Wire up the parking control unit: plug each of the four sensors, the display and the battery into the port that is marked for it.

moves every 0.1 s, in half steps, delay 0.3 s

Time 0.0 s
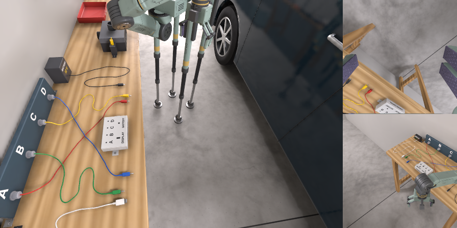C555 R530602421500600500579500439120e452585434

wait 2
B500502499
B500504498
B500507496
B500509495
B500512494
B500514494
B500516493
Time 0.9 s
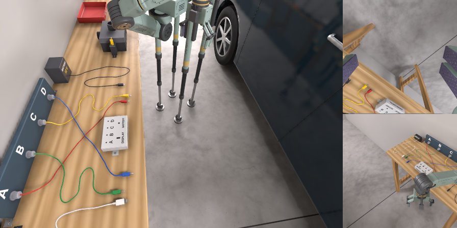C555 R531602420500600500579500439120e453585434

B500517491
B500519489
B499521489
B499524488
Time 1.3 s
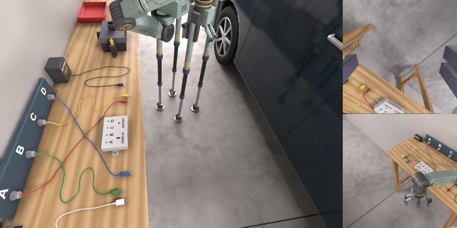C555 R533602417500600500578500437120e456585431

B500526487
B500528486
B500530485
B500532484
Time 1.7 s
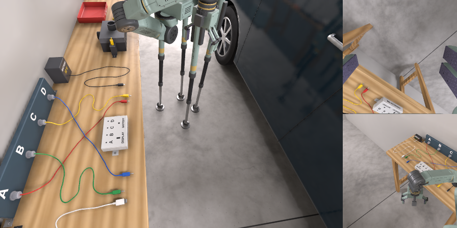C555 R536602411500600500576500435120e459585428

B500533483
B500534483
B500536482
B500539481
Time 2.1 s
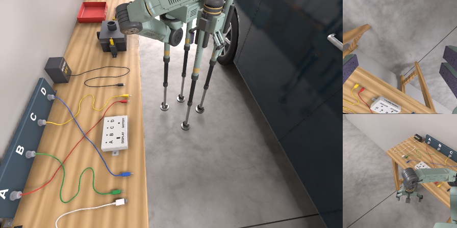C555 R540602403500600500573500431120e464585423

B500540479
B500541479
B500542479
B500543479
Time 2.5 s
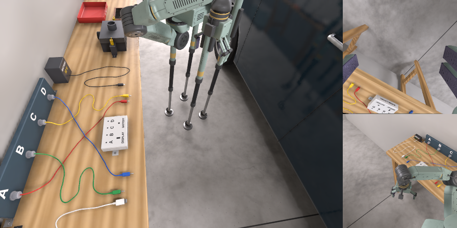C555 R544602393500600500569500428120e470585417

B500544478
B500546476
B500546476
B501547476
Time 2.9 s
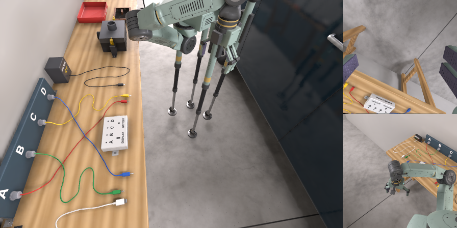C555 R549602382500600500565500424120e476585410

B501547476
B500548476
B500548476
B500549476
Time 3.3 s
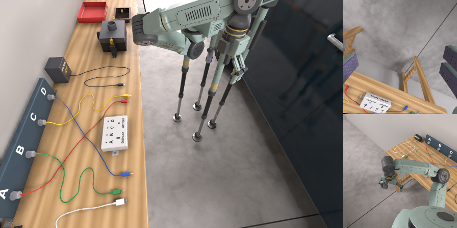C555 R552602368500600500559500419120e482585402

B500549475
B500550475
B500550474
B501549475
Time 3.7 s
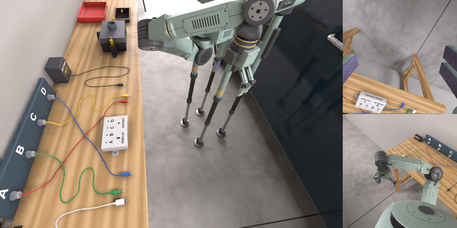C555 R556602355500600500553500415120e487585393

B501550475
B500550475
B500548475
B500547476
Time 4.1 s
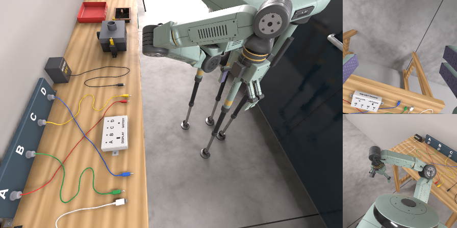C555 R558602340500600500547500412120e492585383

B500547476
B500547477
B500546477
B501545477
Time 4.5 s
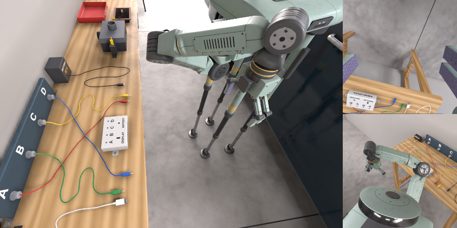C555 R559602326500600500541500409120e497585374

B501545477
B500543478
B500543478
B500542479
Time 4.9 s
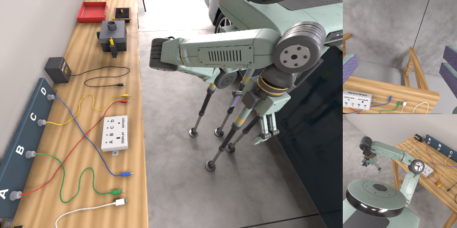C555 R559602313500600500535500406120e500585364

B500540480
B500538481
B500537481
B500536482
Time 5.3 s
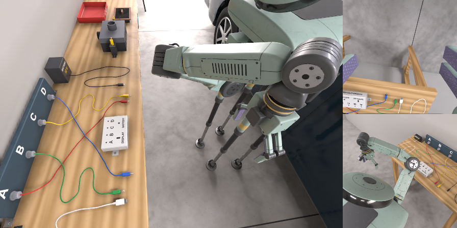C555 R558602300500600500529500404120e502585355

B500534482
B500532484
B500531485
B500529486
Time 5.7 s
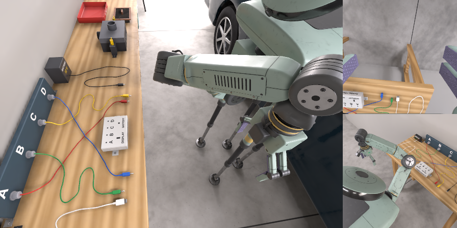C555 R557603289500600500524500403120e504585348

B500526486
B500524487
B499522489
B499520490
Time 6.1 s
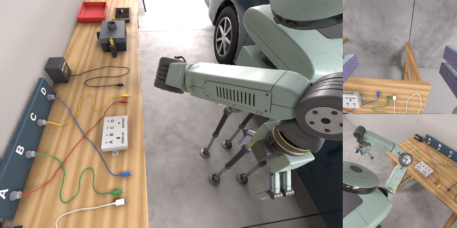C555 R555603281500600500520500402120e505585342

B500519491
B500517491
B500514493
B500512494
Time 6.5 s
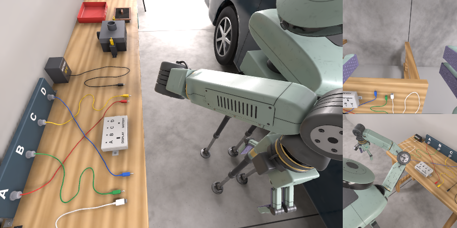C555 R554602275500600500516500401120e506585337

B500509495
B500508496
B500505498
B500503499
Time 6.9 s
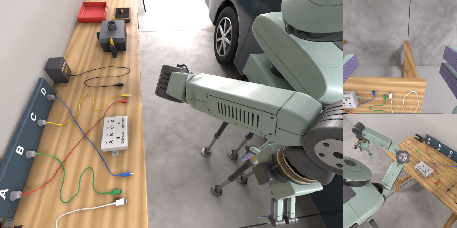C555 R553602271500600500514500401120e506585334

hold
hold
R483502504500516500460
R461504510502536502460
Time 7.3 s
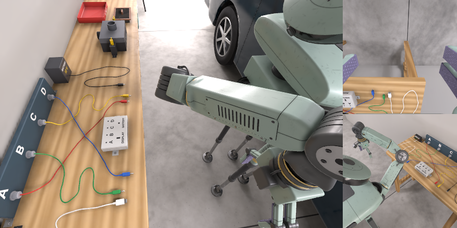C555 R553603269500600500514500401120e506585334

R437508517503556503460
R423510522503568503460
R415510522503576503460
R411510523503582505460
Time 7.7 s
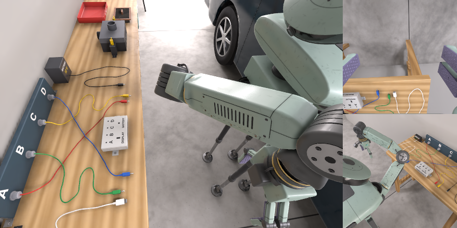C555 R548603271499600501498501400110e506584340

R413510524503582505460
R412512526505582505460
R410512525505582505460
R411512523503582505463e505496534
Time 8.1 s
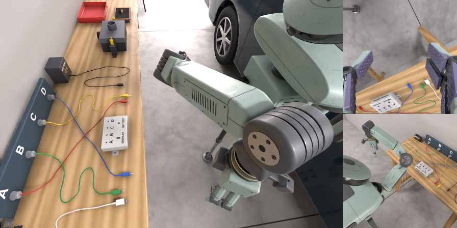C555 R531605275499600504446502416074e506581353

R411512523503582505500e500504527
R413516524503580503500e498506520
R413522524505582503500e500502520
R415532522505582503500e494508517
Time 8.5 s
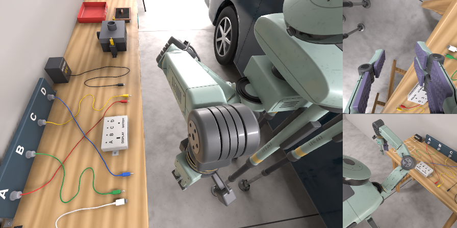C555 R513608280499600507408503460038e507580360

R420544521503582503500e481530512
R424556520504580501500e479536514
R426568520504580499500e484530517
R428574519504580499500e488522516
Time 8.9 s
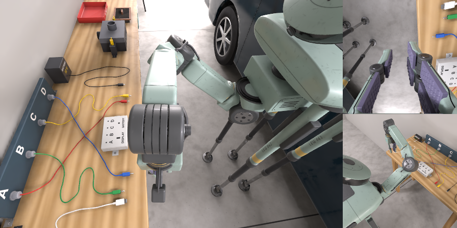C555 R495613285503599510401502517024e506583363

R428580519504582499500
R431580517502580498500
R433580518502578498500
R437574517502572498500
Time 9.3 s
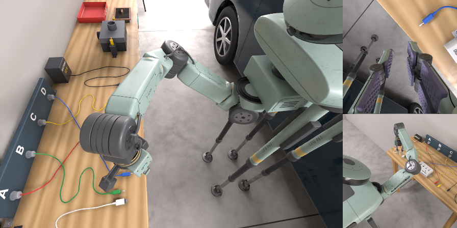C555 R480627289511599510427501568024e502589366

R450558513502558498500
R465540509502540500500
R481522504500524500500
hold
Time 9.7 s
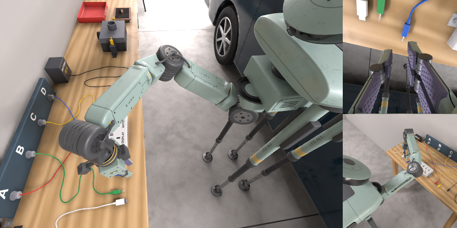C555 R466643293517598504472500596024e500594368

hold
hold
hold
R498524500
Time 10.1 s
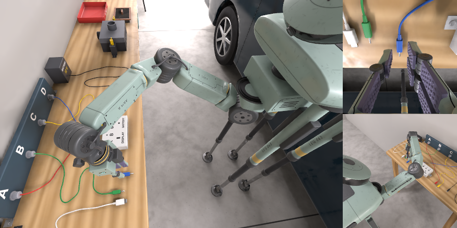C555 R463647293518598502486500599024e499596369

R496546499
R494556499
R494546499
R498524500
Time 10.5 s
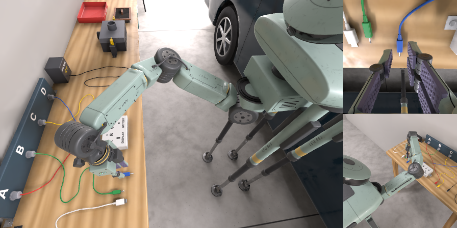C555 R462650293517598502486500599024e498598369

R500508498500500502500
hold
R500500500500500500476
hold
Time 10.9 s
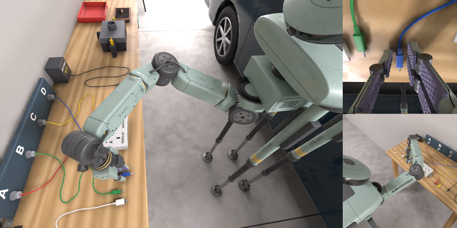C555 R462657293518598502486500599024e497600369

hold
hold
hold
hold
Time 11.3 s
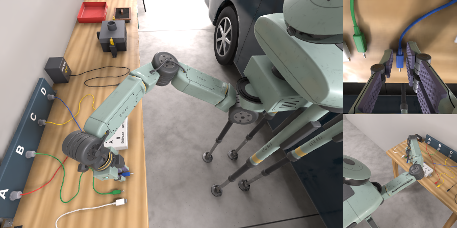C555 R462658293517598502486500599014e497600369

hold
hold
hold
hold
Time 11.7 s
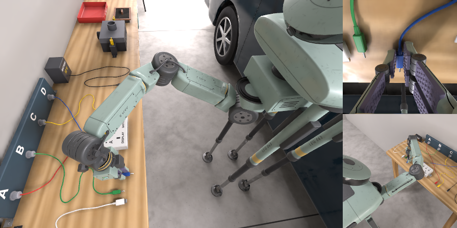C555 R462658293517598502486500599011e497600369

R496482507497498512500
R495460515492494525500e517482543
R490434525487492538500e521494570
R487424532484490546500e524506585
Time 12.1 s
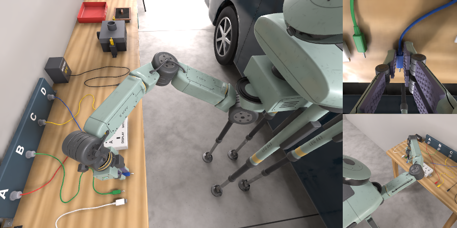C555 R462657293517599502486500599011e498599370

R482428545482490551500e529518601
R480444555480490553500e539522609
R475466568480490555500e555526621
R471482577482488555500e568536626
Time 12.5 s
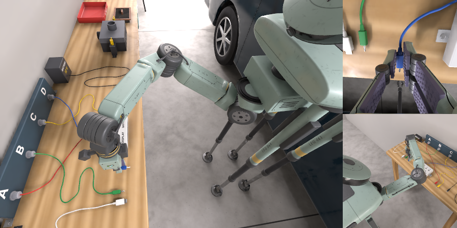C555 R459644299489599493479504598011e503599387

R472492580482488555500
R472494580482488555500
R474492580480490553500
R474492582480490553500
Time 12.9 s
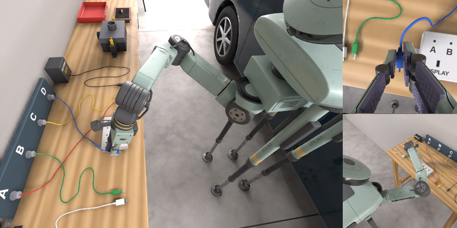C555 R454638313453585478469507595011e516607412

R473494584480488555500
R473498584482488555500
R475508587482490551500
R475520587484492546500e605632525
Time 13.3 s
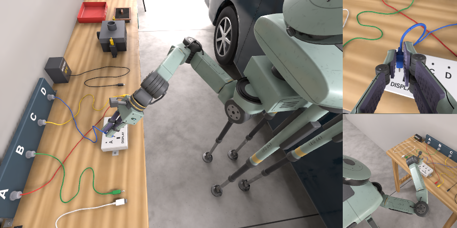C555 R449636330427558463459506591011e535627432

R481528566488494534500
R487532538492496525500
R495524513
R497510503
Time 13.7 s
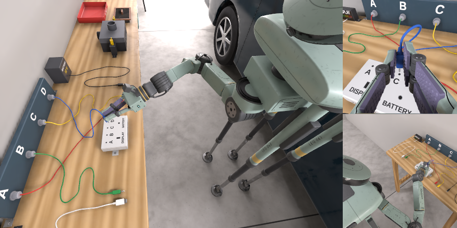C555 R443638347415525453452501588011e556653439

R500500502500500500500
hold
hold
hold
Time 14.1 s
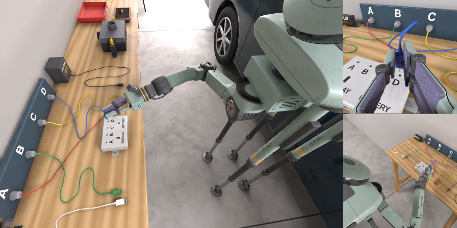C555 R443642350414517451451499587011e559659438

hold
R498506498
R498510498
R498514500
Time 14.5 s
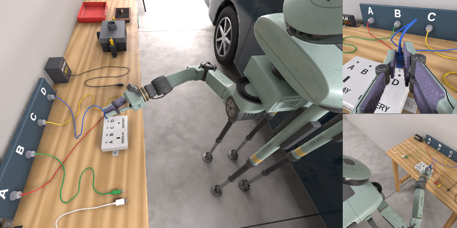C555 R442642350414517451450499587011e559659438

R500514500
R500514500
R500514500
hold
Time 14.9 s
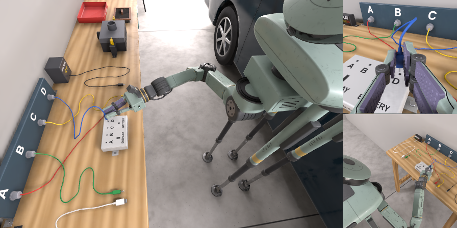C555 R442644350414517451450499587011e559661437

hold
hold
R500510500
R500514500501500496500
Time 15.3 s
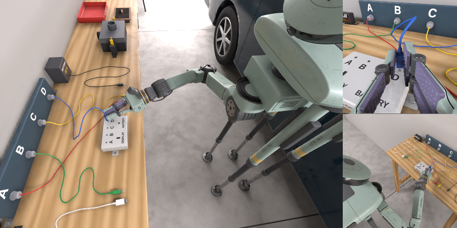C555 R442646350414517451450499587011e560662437

R498518500
R498518498503500495500
R498520498503500495500
R498524498504500493500
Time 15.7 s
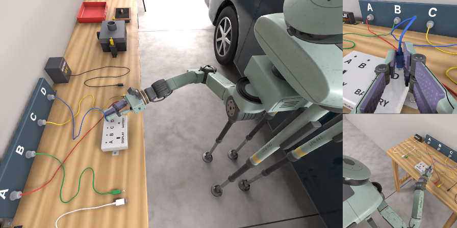C555 R442647350414517451450500587011e560663437

R498528500502500490500e497486503
R496530499e497482505
R497526497504500491500e497486505
hold
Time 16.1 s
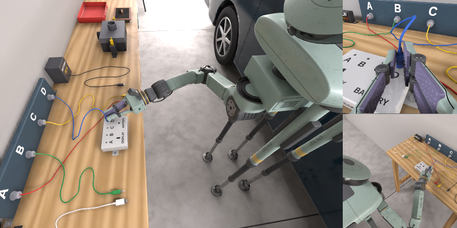C555 R442648350414517451450499587011e560663437

hold
hold
R498516500501500494500
R500508500498500498500
R500502500498500500500
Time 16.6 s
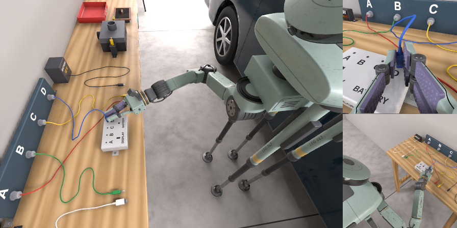C555 R442648350414518451450499587011e560662437

R500498500498500500500
R500496500
hold
hold
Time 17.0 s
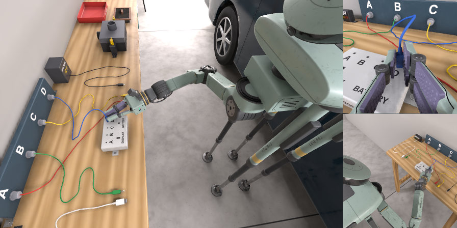C555 R442648350414517451450499587011e560663437

R500496500500500502510
R500496500500500502507
hold
hold
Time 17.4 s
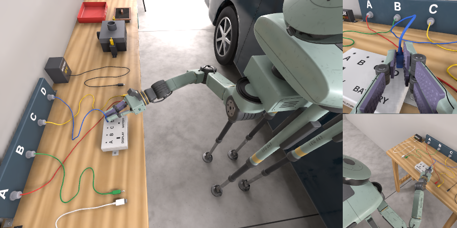C555 R442648350414517451450500587012e560663437

hold
hold
R518492510503502488500
R536482520507506477500
R547476537510510463500e525374536
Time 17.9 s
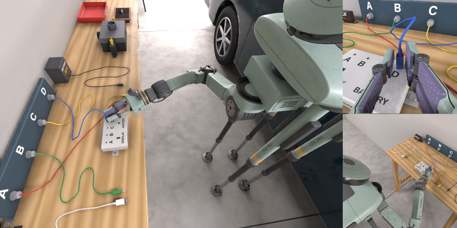C555 R442648350414517451450499587018e560663437

R543480548512512454500e522344529
R529488556516512446500
R515492561517512442506
R505496561517512442500
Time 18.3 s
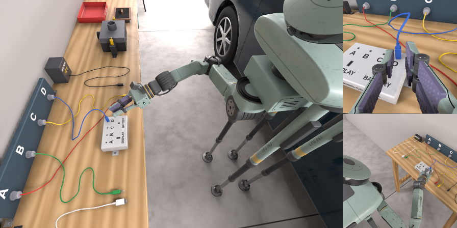C555 R450644357418539458456505590018e565642443

R503496560516512444500
R500498557516514444500
R497500553516514444500
R493502550516514444500
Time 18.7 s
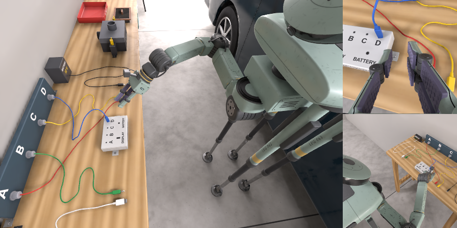C555 R452643369437572471467509594024e561616441

R492504547516514446500
R490504547518514445500
R490504547518514445500
R490508543518512447500
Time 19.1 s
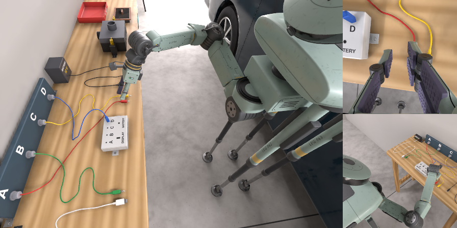C555 R452643380468593484480509598024e549602433

R491512539515512450500
R494518525513510460500
R497524514510508472500
R499518506507504485500
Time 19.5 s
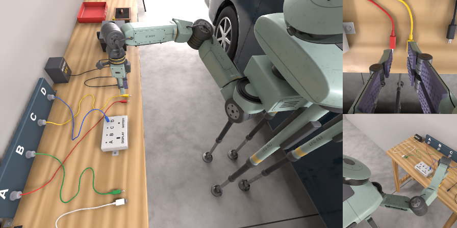C555 R450644388504600496491504600024e531597421

R500508502
hold
hold
R493526503
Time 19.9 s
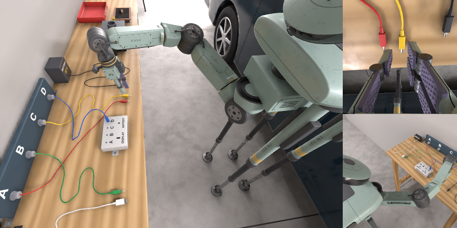C555 R450647390518598501495500600024e524598416

R485548503
R483558502
R487544501
R494526501
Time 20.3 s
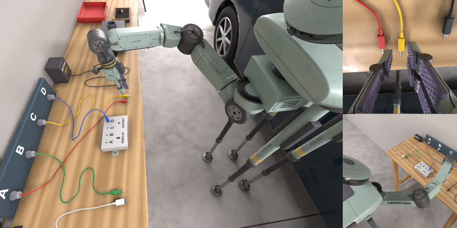C555 R448652390518598501495500600024e524600416

hold
R498502500
R500500500500500500476
hold
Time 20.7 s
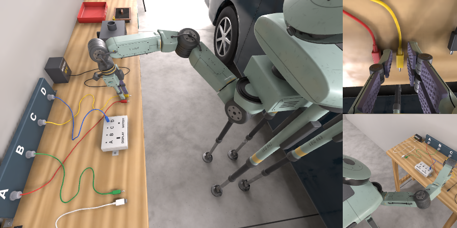C555 R447658390518598501495500600024e522603416

hold
hold
hold
hold
hold
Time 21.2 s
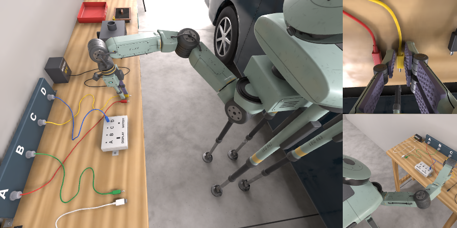C555 R447658390518598501495500600012e522603416

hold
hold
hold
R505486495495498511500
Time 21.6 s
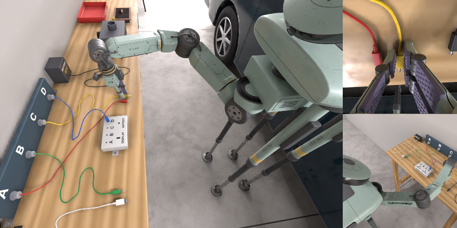C555 R447658390518598501495500600011e522603416

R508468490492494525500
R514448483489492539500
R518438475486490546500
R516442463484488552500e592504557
